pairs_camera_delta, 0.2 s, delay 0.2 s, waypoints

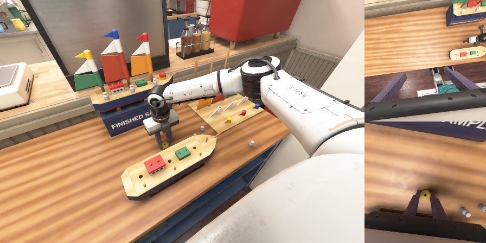R -79 103 675, 0 72 70, 85 -37 38, 33. L -422 -34 80, 0 72 69, 84 -37 38, 128. Base. Head -32 44. Camera 547, 0 -72 -69

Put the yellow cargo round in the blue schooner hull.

R: position x=+2 y=-17 z=-16 rotation rx=-0.5 ry=+0.4 rz=+0.5 grip=-10 | base forward=+0 left=+0 turn_left=+0.0 | head pan=+0.2 tilt=-0.1
